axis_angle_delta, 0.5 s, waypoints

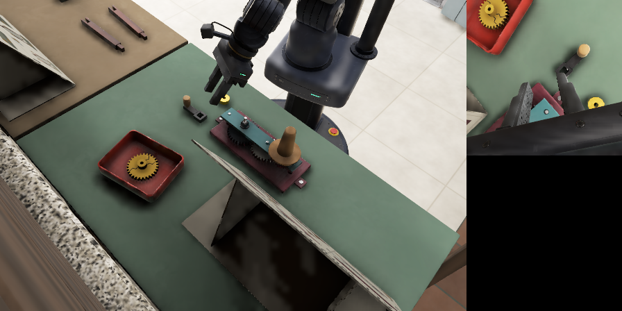R 487 -101 115, 37 -30 -88, -68 -73 -3, 35. Base. Camera 1043 220 761, -53 -24 -81, -48 87 6

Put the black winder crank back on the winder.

position: -1.3 -8.7 -4.7; rotation: 0.05 0.04 -1.00 13.0
base: 0.0 0.0 0.0
